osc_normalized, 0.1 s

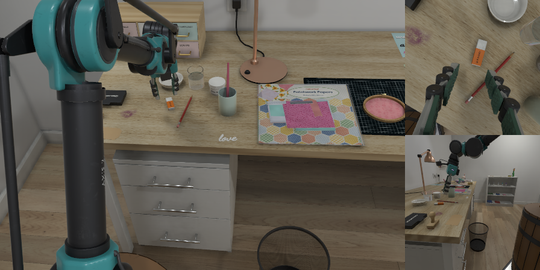R 716 488 845, 14 28 -95, 93 -36 4, 46. Camera 200 -436 1603, 42 60 -67, 78 -62 -6

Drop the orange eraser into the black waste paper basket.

[0.026, 0.020, -0.014, 0.021, 0.016, -0.033, 0.20]
